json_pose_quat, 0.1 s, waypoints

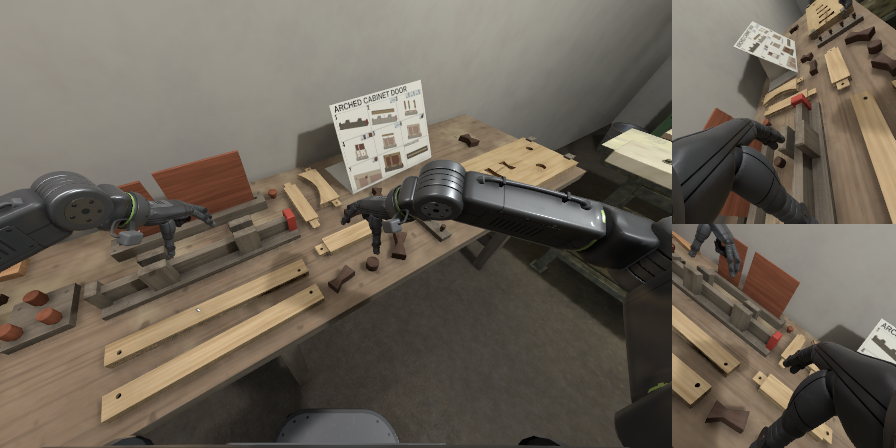R 461 -51 185, -9 18 -98, 80 60 4, 81, tips 13 -11 103, 20 89 104, 5 90 105, -8 34 56, -18 33 51. L 465 317 173, -1 0 -100, -87 50 0, 81, tips 13 11 103, 20 -89 104, 5 -90 105, -8 -34 56, -18 -33 51. Base. Head 0 48. Camera 132 1 584, 67 0 -74, 0 -100 0
{"right": {"position": [0.461, -0.051, 0.185], "rotation": [0.082, -0.443, -0.891, -0.062], "gripper": 0.081, "thumb": [0.013, -0.011, 0.103], "index": [0.020, 0.089, 0.104], "middle": [0.005, 0.090, 0.105], "ring": [-0.008, 0.034, 0.056], "little": [-0.018, 0.033, 0.051]}, "left": {"position": [0.465, 0.317, 0.173], "rotation": [0.002, 0.501, -0.866, -0.002], "gripper": 0.081, "thumb": [0.013, 0.011, 0.103], "index": [0.020, -0.089, 0.104], "middle": [0.005, -0.090, 0.105], "ring": [-0.008, -0.034, 0.056], "little": [-0.018, -0.033, 0.051]}, "base": [0.000, 0.000, 0.000], "head": [0.000, 0.836]}

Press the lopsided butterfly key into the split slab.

{"right": {"position": [0.447, -0.016, 0.177], "rotation": [0.028, -0.378, -0.925, -0.019], "thumb": [0.013, -0.010, 0.103], "ring": [-0.009, 0.033, 0.056]}, "left": {"rotation": [-0.003, 0.498, -0.867, -0.001], "thumb": [0.013, 0.010, 0.103], "ring": [-0.008, -0.034, 0.055], "little": [-0.017, -0.033, 0.051]}, "head": [-0.001, 0.833]}
